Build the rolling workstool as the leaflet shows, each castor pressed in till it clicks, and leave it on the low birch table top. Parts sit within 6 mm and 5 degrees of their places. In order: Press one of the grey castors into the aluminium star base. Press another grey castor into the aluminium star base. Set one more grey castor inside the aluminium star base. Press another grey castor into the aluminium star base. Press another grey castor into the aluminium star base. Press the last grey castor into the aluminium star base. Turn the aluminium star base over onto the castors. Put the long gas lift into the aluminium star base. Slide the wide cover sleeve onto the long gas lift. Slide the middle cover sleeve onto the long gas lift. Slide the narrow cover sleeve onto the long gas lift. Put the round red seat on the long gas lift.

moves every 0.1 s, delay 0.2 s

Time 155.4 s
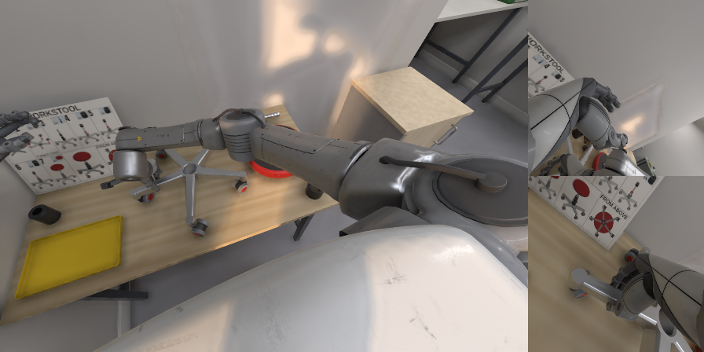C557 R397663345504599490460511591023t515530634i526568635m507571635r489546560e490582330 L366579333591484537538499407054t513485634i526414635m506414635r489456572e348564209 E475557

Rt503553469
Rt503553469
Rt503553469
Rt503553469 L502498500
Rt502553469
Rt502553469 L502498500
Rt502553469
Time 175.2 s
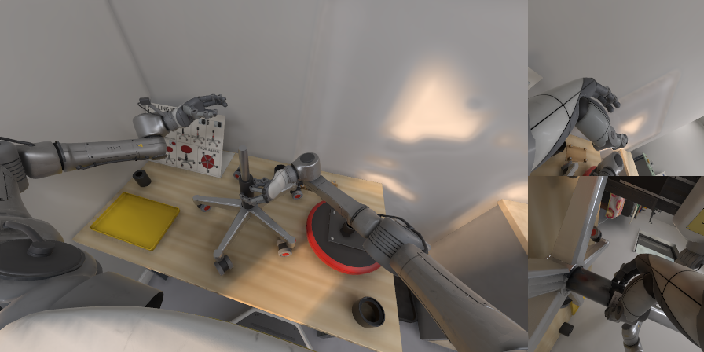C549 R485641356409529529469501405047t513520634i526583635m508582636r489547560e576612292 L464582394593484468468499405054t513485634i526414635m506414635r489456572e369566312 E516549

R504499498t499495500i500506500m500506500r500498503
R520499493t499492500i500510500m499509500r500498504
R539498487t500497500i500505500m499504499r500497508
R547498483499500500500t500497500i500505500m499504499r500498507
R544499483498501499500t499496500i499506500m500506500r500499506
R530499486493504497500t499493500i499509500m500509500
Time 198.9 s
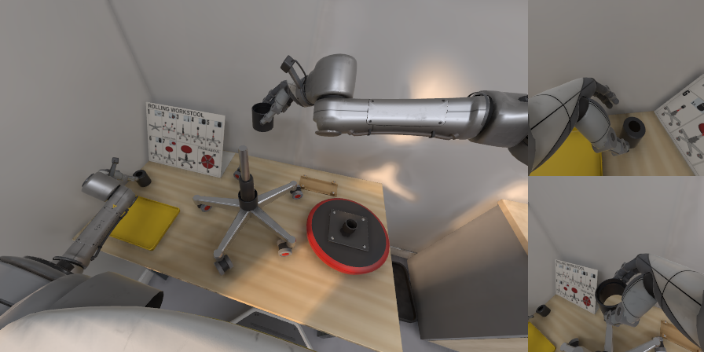C549 R500576377434575507512501599058t513514634i526588635m507587635r489546560e609539303 L353658390515575565598500478077t511495634i526402635m507403635r489456572e379623263 E516549

R476498463500487501500t500523497
R483516473500489501500t500523497
R491527484500492501500t500523496
R496521492t500523496
Rt500523496
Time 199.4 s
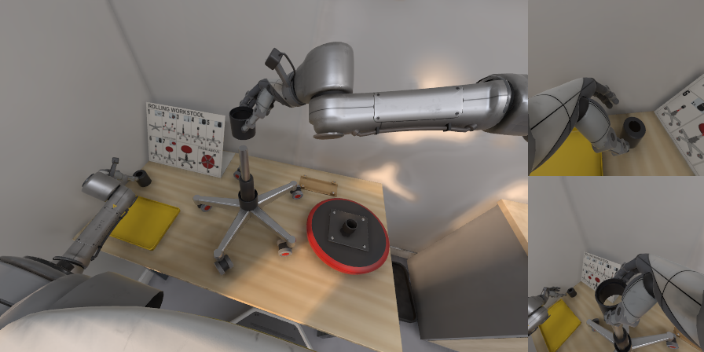C549 R488571359434575494492500600058t513514634i526587635m507587635r489546560e607535304 L353658390515575565598500478077t511495634i526402635m507403635r489456572e379623263 E516549

R500500498t500523496m500489498
R500499498501499500500t500523496
Rt499523496
R502499499500500500500t499523497
Rt499523497
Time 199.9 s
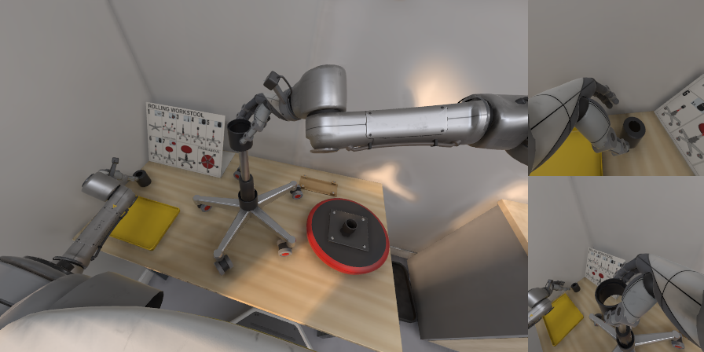C549 R486577357434574492488500599058t513514634i526588635m507588635r489546560e607540304 L353658390515575565598500478077t511495634i526402635m507403635r489456572e379623263 E516549

R502501497499500499500t499523496
R503506495t499523496
R503515496t499523496
R502525498t499523496e500519501
R501535499t499523496 Le501501502
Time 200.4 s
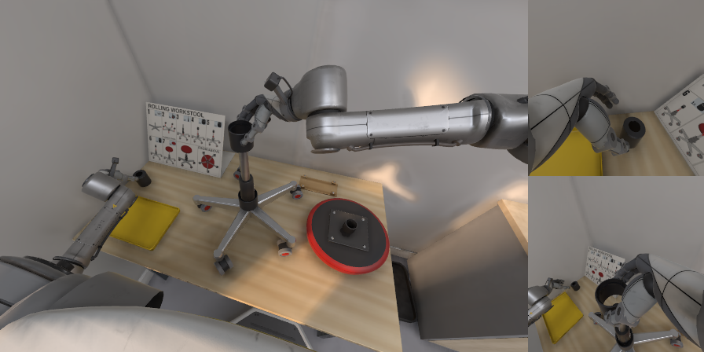C549 R487578356435575491487501599058t513514634i526588635m507588635r489546560e608540304 L353658390515575565598500478077t511495634i526402635m507403635r489456572e379623263 E516549

R500541499t499523496
R500544498t499523496
R501547498t499523496
R501546499t499523496
R501546499t499523496e495537495
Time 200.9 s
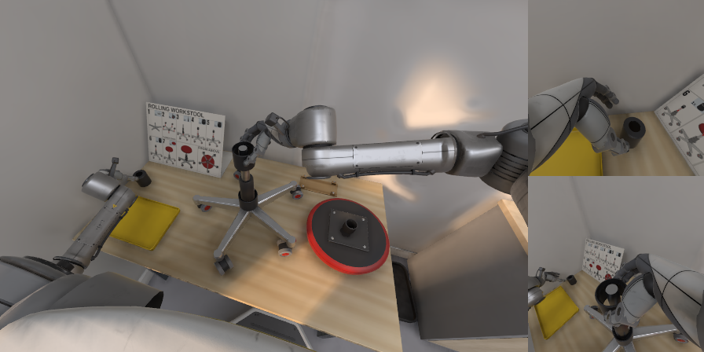C549 R487598356435575491487501599058t513514634i526588635m507588635r489546560e607557304 L353658390515575565598500478077t511495634i526402635m507403635r489456572e379623263 E516549

R500546498t499523496
R501545498t499523496
R501543499t499523496
R501539499t499523496e493528492
R500524498t499523497e494516496
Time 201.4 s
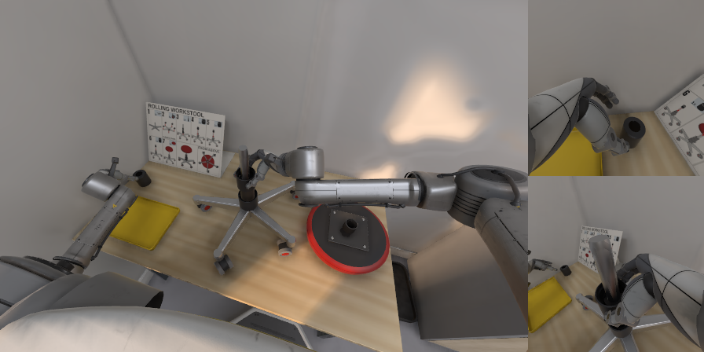C549 R487624356435575491487501599058t513514634i526588635m507588635r489546560e605578300 L353658390515575565598500478077t511495634i526402635m507403635r489456572e379623263 E516549

R501508498t499522497e497506499
Rt499522497e499501500
Rt499522497
Rt499522497
Rt499522497
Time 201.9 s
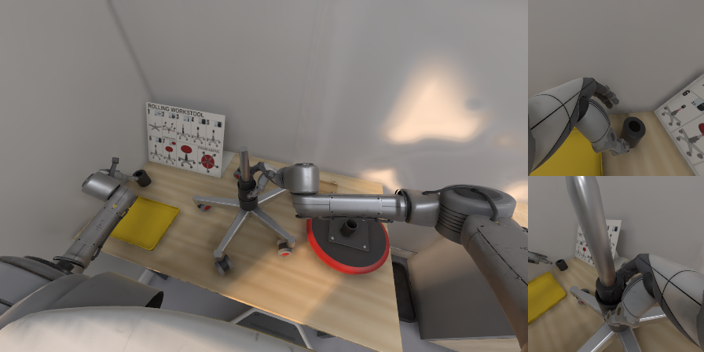C549 R487635356434575491487501599058t513514634i526588635m507588635r489546560e604587297 L353659390515575565598500478077t511495634i526402635m507403635r489456572e379623263 E516549

R501498499t499522496
R500499500500500499500t499522496
R500501501500500498500t499522496
R500502500t499522497
R501504499t499522497
R501506499501500500500t499523497
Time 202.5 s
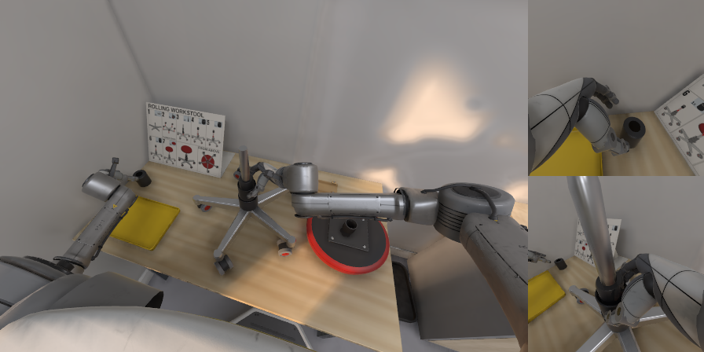C549 R487636356436576491487502599058t513514634i526588635m507588635r489546560e603586298 L353659390515575565598500478077t511495634i526402635m507403635r489456572e379623263 E516549

R501506499t499523496
R501506499t498523496
Rt498522497
R501505499t498522497
Rt498522497
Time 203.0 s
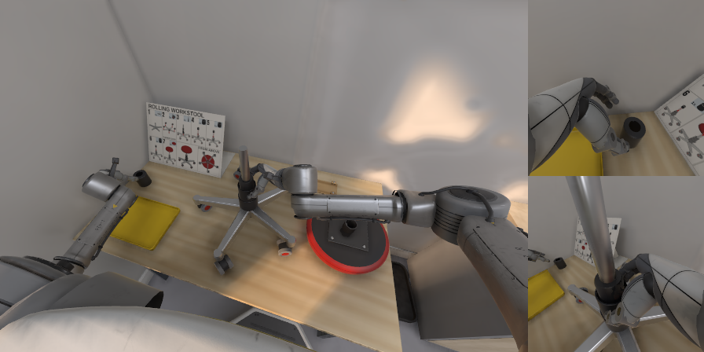C549 R487638357436576491487501599058t513514634i526588635m507588635r489546560e602588298 L353659390515575565598500478077t511495634i526402635m507403635r489456572e379623263 E516549

Rt498522497
Rt498522497
Rt498522497
R501500499t498522497
R501497498t498522497
R501496498502500501500t498522497
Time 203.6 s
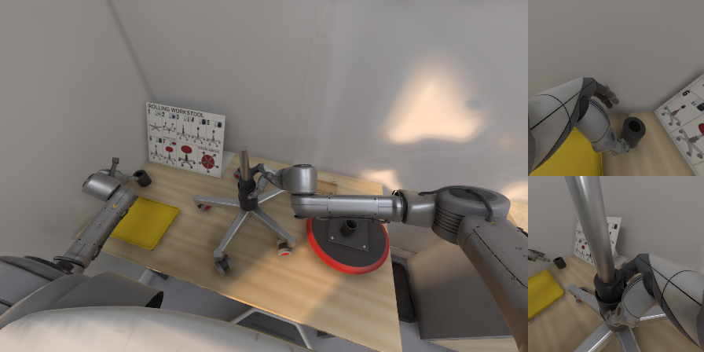C549 R487638357436576491487501599058t513514634i526588635m507588635r489546560e602588298 L353659390515575565598500478077t511495634i526402635m507403635r489456572e379623263 E516549

R501496498504500502500t498522497
R501496497504500501500t498523496
Rt498523496
Rt498523496
Rt498523497
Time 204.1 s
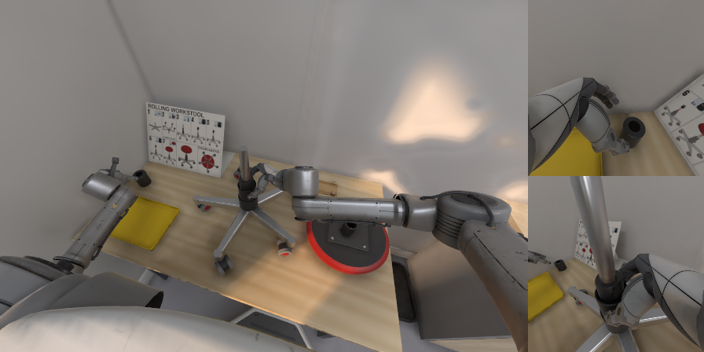C549 R487636356435576494487497599058t513514634i526588635m507587635r489546560e603590296 L353658390515575565597500478077t511495634i526402635m507403635r489456572e379623263 E516549

Rt498523497
Rt498523497
Rt498523496
R501499499501500501500t498523496
Rt498523496
R501501499500500501500t498523496
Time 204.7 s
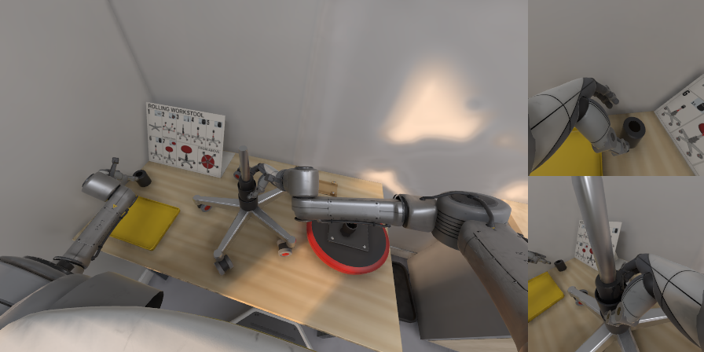C549 R487636356435576494487497599058t513514634i526588635m507587635r489546560e603590296 L353659390515575565598500478077t511495634i526402635m507403635r489456572e379623263 E516549

R501503499t498523496
R501506499t498523496
R501506499t498523496
R501504499t498523496
Rt498523496
